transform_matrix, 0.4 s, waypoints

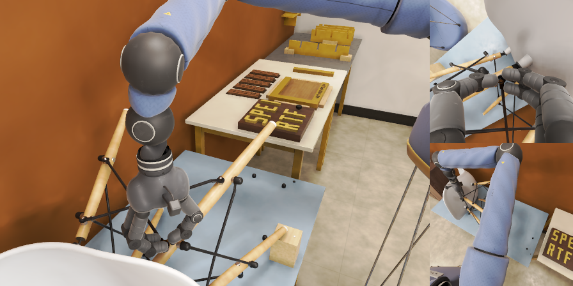R 755 56 378, -2 5 -100, 93 37 0, 7, tips 0 -17 159, 15 10 158, -15 15 161. Base. Camera 686 528 889, -5 -86 -51, -100 6 0
matrix: -0.372 0.928 -0.020 0.755 0.927 0.373 0.050 0.056 0.054 0.000 -0.999 0.378; gripper: 0.007; thumb: 0.000 -0.017 0.159; index: 0.015 0.010 0.158; middle: -0.015 0.015 0.161
base: 0.000 0.000 0.000

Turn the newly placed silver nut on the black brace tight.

matrix: -0.770 0.636 -0.044 0.751 0.635 0.772 0.035 0.055 0.057 -0.001 -0.998 0.378; gripper: 0.008; index: 0.015 0.015 0.160; middle: -0.015 0.015 0.160
base: 0.000 0.000 0.001
